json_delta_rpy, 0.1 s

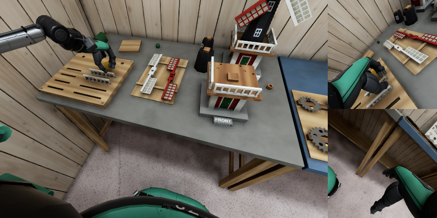R 115 -449 669, 1 1 -100, 100 0 1, 96, tips 15 -12 123, 21 106 124, 4 106 125, -13 107 122, -28 104 102. L 509 395 941, 1 0 -100, -98 18 -1, 20, tips 15 -29 124, 24 -64 126, 6 -64 125, -10 -40 66, -21 -39 59. Base. Head 17 49. Camera 115 23 1315, 55 19 -81, 29 -96 -3

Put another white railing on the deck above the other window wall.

{"left": {"position": {"x": -1.5, "y": 16.0, "z": -10.3}, "rotation": {"roll": -0.1, "pitch": 0.0, "yaw": 2.5}, "grip": 0.20}}
